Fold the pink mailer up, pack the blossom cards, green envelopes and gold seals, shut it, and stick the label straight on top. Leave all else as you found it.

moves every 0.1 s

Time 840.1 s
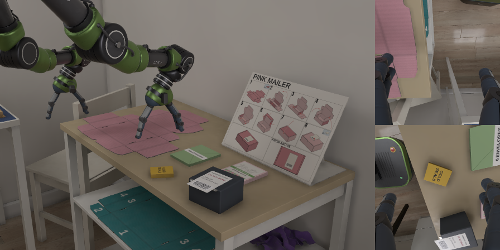C520 R479630595500600500587500550126t500425646i512574647m488574647e448549535 L384644677500600500413500450126t500575645i512426647m488426647e367570607

R499499498t500501500i500499500m500499500 L500499499t500499500i500501500m500501500
R504499498502497498500t500509500i500491500m500491500 L505498499501504500500t500491500i500509500m500509500
R510500498504492495500t500512500i500488500m500488500 L514497500503509500500t500488500i500512500m500512500
R521500497506485491500t500511500i500489500m500489500 L529495500506518501500t500489500i500511500m500511500
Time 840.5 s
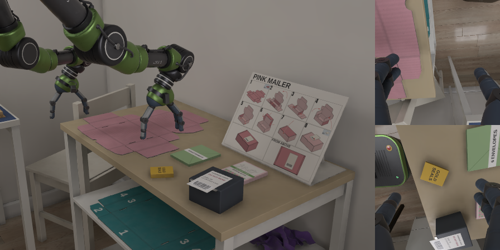C520 R482630595503600503583496555111t500435646i512563647m488563647e447550534 L387643677500600502410501456112t500565646i512436647m488436647e368570606

R530500495507477487500t500510499i500490499m500490499 L545492501508527502500t500489500i500511500m500511500
R536498492507471484500t500511500i500489500m500489500 L556490499510533502500t500489500i500511500m500511500
R536497489505468483500t500511500i500489500m500489500 L561488496510536502500t500489500i500511500m500511500
R533496484502467483500t500512500i500488500m500488500 L562487492510536502500t500489500i500511500m500511500
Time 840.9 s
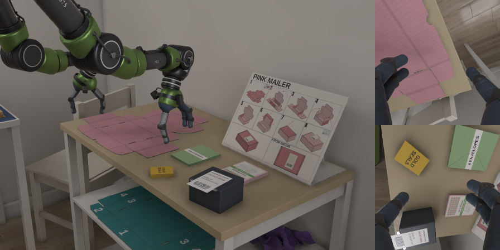C520 R495630593519597515556477579086t500448646i512551647m488551647e445554529 L407640678500599513400501496087t500553646i512449647m488449647e373570602

R529495479498466484500t500511500i500489500m500489500 L562485488510536503500t500489500i500511500m500511500
R525494473494466486500t500511500i500489500m500489500 L562484484510536503500t500489500i500511500m500511500
R522494468490467487500t500511500i500488500m500488500 L563482480510536504500t500489500i500511500m500511500
R518495462486468488500t500512500i500488500m500488500 L563482475510536504500t500489500i500512500m500512500
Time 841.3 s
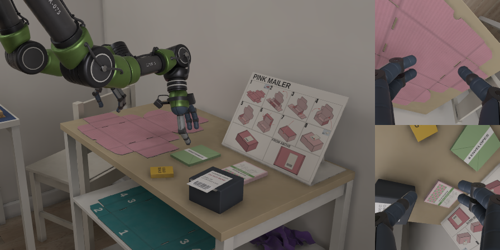C520 R505628583528594518515477596059t500461646i512537647m488537647e441561522 L430634673504597525408493540061t500540646i512461647m488461647e378571597

R515495457483469490500t500512500i500488500m500488500 L562481471510535504500t500488500i500512500m500512500
R511494452480470492500t500512500i500488500m500488500 L559480467511535504500t500488500i500512500m500512500
R508493448477472493500t500504499i500496499m500496499 L557479465511534505500t500496499i500503499m500503499
R504492450477476494500t500514496i500489497m500489497 L550480465510530504500t500487496i500510497m500510497
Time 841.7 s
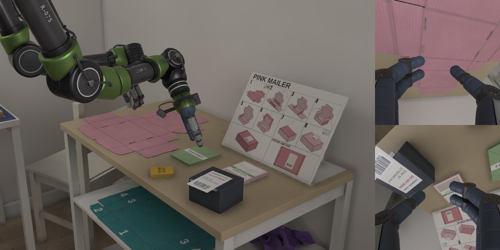C520 R509626566533594506477502597037t500472645i512526646m488526646e435567512 L452627662510593534434480573039t500528645i512472646m488472646e381571590

R502492456479480496500t500504499i500497499m500497499 L542483469508525503500t500497499i500502499m500502499
R501493469485487497500t500512497i500491498m500491498 L528488478506517502500t500488497i500509498m500509498
R500496483t500497502i500501502m500501502 L514494488t500501502i500501502m500501502
R499498494497498499500t500504500i500497500m500497500 L504498496501503500500t500495499i500504500m500504500
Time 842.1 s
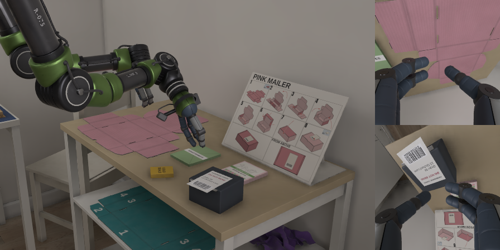C520 R510624556536593495463519591024t500480644i512521646m488521646e430570506 L462623655514591538450473582025t500521644i512478646m488478646e382571587

Rt500495502i500503501m500503501 Lt500488496i500510498m500510498
Lt500503501i500499500m500499500
Li500496501m500496501
hold
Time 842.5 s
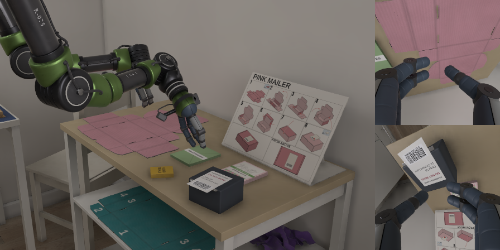C520 R510624556536593495462520591028t500477645i512522646m488522646e430570506 L462624655515591538450474583025t500521645i512479646m488479646e382571587

hold
R499499499 L498498498
R499499499
hold
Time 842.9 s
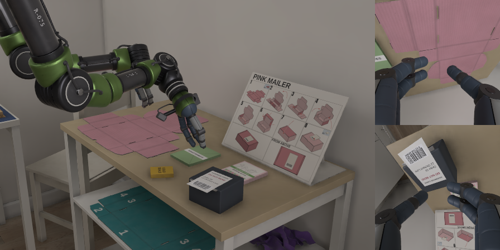C520 R510624555536593495462520591029t500477645i512523646m488523646e430570506 L461623655515591538450474583029t500524645i512477646m488477646e382571587

hold
B500501500
B503507503
B506517508
B511529512
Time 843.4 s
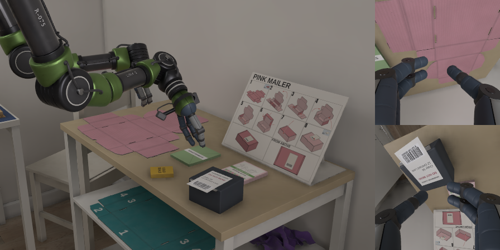C520 R509624559536593496461519590029t500477645i512523646m488523646e430570510 L460623658514591539449473582029t500524645i512477646m488477646e380571590

B514540516
B517549520
B519555524
B521559525
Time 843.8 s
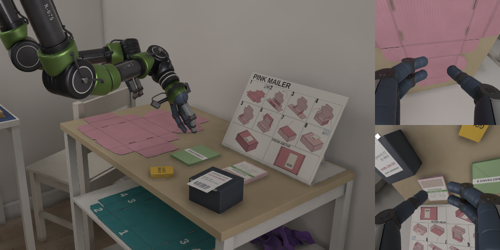C520 R502624590536593497456519588029t500476645i512523646m488523646e426570535 L447624685512591539445474579029t500524645i512477646m488477646e372571612

B521560525
B521559525
B519556524
B517551522
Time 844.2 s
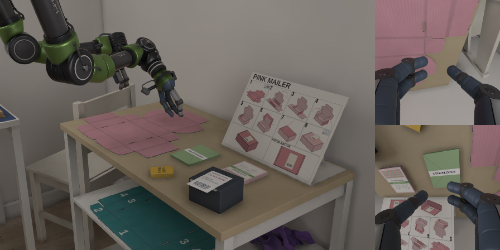C520 R491624626537593500450520584029t500476645i512523646m488523646e419570565 L429623717509591539439474575029t500524645i512477646m488477646e359572639

B515543518
B512533514
B508522510
B504511505
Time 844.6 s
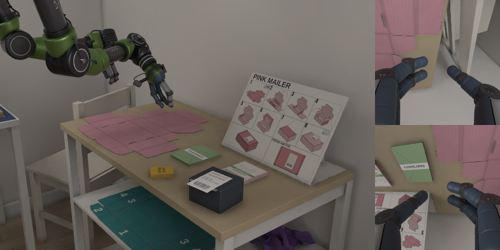C520 R482624648537593501446520582029t500477645i512523646m488523646e414570583 L416624737508592539435474572029t500524645i512477646m488477646e351572654

hold
hold
hold
hold
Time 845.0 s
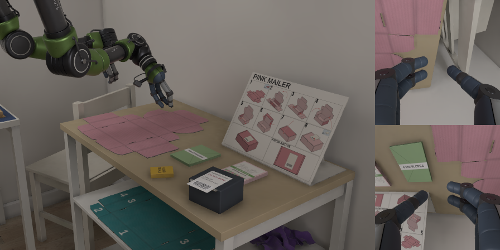C520 R483624647536593502446519582029t500476645i512523646m488523646e414570584 L416623735507591540435474572029t500524645i512477646m488477646e351572654

hold
hold
hold
hold
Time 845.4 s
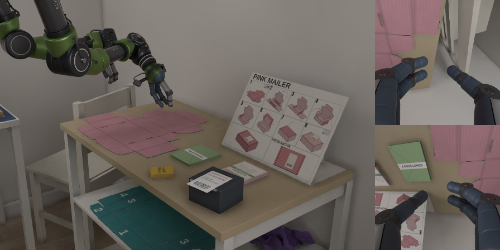C520 R482624649537593502446520582029t500476645i512523646m488523646e414570585 L416624737507591540435474572029t500524645i512477646m488477646e351571655

hold
R500500498 L500500498
R500506499e501506502 L500506499e502506501
R499515500e501515502 L499515500e502515501
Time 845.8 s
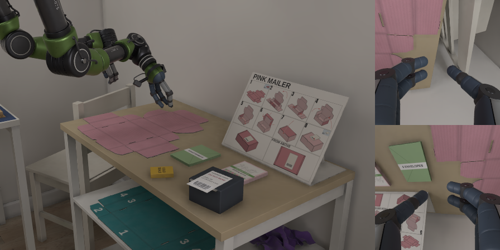C520 R483624648536593502446519582029t500476645i512523646m488523646e414571584 L416624736507591540435474572029t500524645i512477646m488477646e351572655

R499523500e501522501 L499523500e501523501
R499526500e501525501 L499526500e501525501
R500525499e501525501 L500525499e501525501
R500519499e501522501 L500519499e501522501
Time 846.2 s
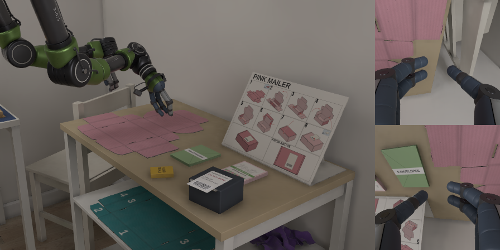C520 R483634649536593502446520582029t500476645i512523646m488523646e414579585 L416633737507591540435474572029t500524645i512477646m488477646e351580655

hold
L499502499
R499500499
hold
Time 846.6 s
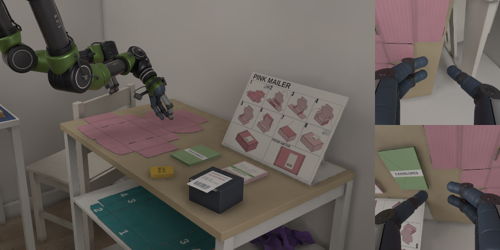C520 R483636648537593502446519582029t500476645i512523646m488523646e414583585 L416636736507591540435474572029t500524645i512477646m488477646e351584655

R499500499
hold
R501503501 L501503500
R508516506 L507516506
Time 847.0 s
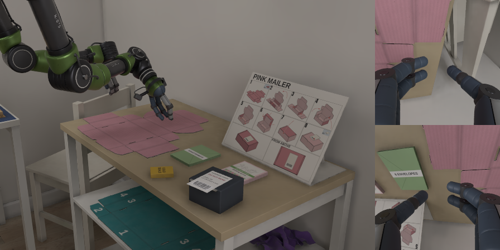C520 R483637649536593502446519582029t500476645i512523646m488523646e414582585 L416637737507591540435474572029t500524645i512477646m488477646e351584655

R515530513 L513530511500499500500
R520539517500499500500 L518540516
R521543518 L518543516
R519545516 L516545514500499500500
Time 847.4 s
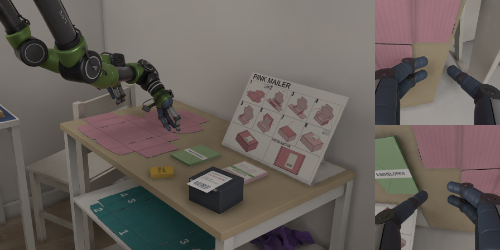C520 R490651655536593502445520581029t500477645i512523646m488523646e420578594 L422651742506591540435474571029t500524645i512477646m488477646e360580661

R514542512 L512542510
R507531505 L506531505
R502520500 L501519501
R499512498500499500500 L499512498
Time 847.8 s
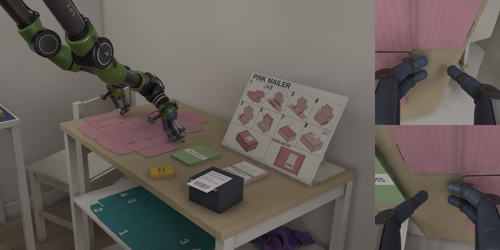C520 R493663658537593502445520581029t500476645i512522646m488523646e427569605 L425662745506591540434474571029t500524645i512477646m488477646e370573668

R498509498 L499509498
Ri500501501 L498507498i500499501
Ri500503502
Ri500504503 Li500496502
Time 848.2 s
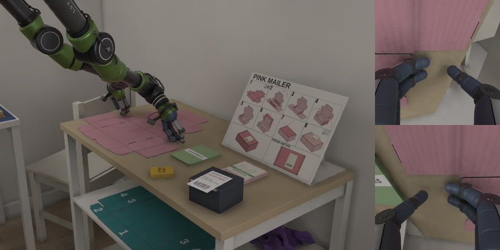C520 R493663658537593503445519581027t500476645i512520644m488523646e428566609 L426663744507591540434474571028t500524645i512481644m488477646e372571669

Ri500505504 Li500495503
Ri500506504 Li500494504
R498504494i500507504 L495504499i500493504
R495502491i500508504 L491502496i500492504
R490500488i500509504 L487500492i500492504
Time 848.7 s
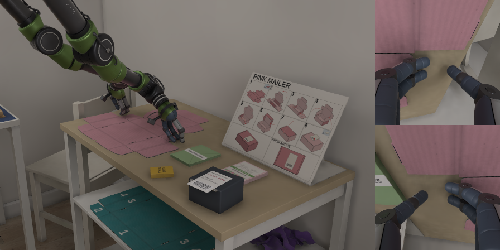C520 R493663658536593503445519581028t500476645i512520645m488523646e427568607 L425663744507591540434475571028t500524645i512480645m488477646e371572669

R485500485i500509504 L483501488i500491504
R481501483i500509504 L481501485i500491504
R478501481i500509503 L477502482i500491503
R475502479i500508503 L473503480i500491503
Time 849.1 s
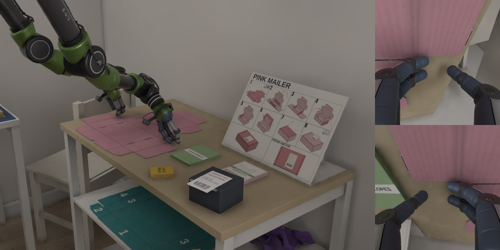C520 R488662654537593503445519581029t500476645i512523647m488523646e421576598 L420662740507591540434474571029t500524645i512478647m488477646e363578663

R473503477 L472503478
R472503477i500507502 L471503478i500491502
R472504476 L471503478i500491502
R471504477i500506501 L471504478i500491502
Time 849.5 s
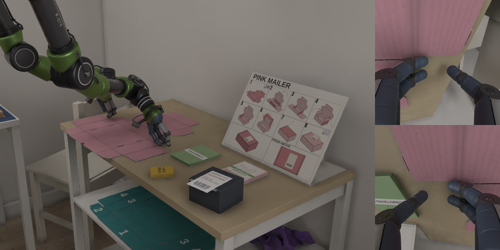C520 R479662647537593503445519581030t500476645i512524648m488523646e414582587 L411662733507591540434474571029t500524645i512477647m488477646e351584655

R471504477499500500500 L471504477
R472504477 L471504477
R472503476i500506500 L471504477i500492501
R473503477 L472504478
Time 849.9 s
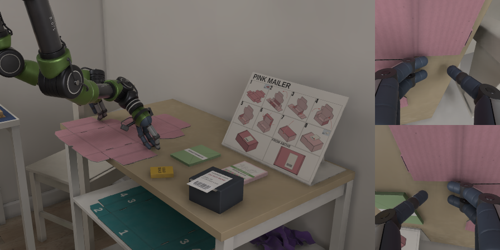C520 R470662639537593503445519581029t500476645i512524647m488523646e408585576 L402662726507591540434474571029t500524645i512477647m488477646e341587648

R477503480 L476504481
R482503485 L481503485
R489502490 L488503491
Ri500505502
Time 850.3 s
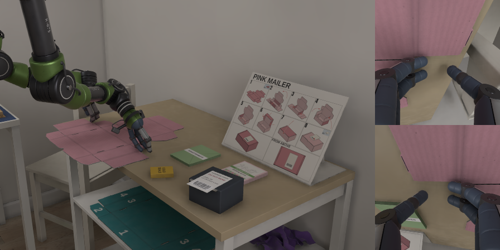C520 R463662634537593503445519581030t500476645i512524646m488523646e404587570 L396662721507591540434474570030t500524645i512477647m488477646e334588644

R497502497
Ri500504502
hold
R498500497i500504502 L497501498t500496500i500501501m500504500
